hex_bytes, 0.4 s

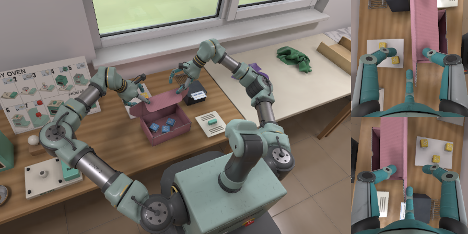R 57 768 827, -55 82 -18, -9 15 98, 64, tips 0 -40 147, 34 20 147, -34 20 147. L -111 768 734, 45 82 36, 78 -15 -61, 64, tips 0 40 147, 35 -20 147, -35 -20 147. Base. Camera 975, 5 77 64, 100 -6 0

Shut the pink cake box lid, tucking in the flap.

7657C0849949942B218D38008097F28008008008008008007658418476D09384DB8CB800800800800800800800800800800800800
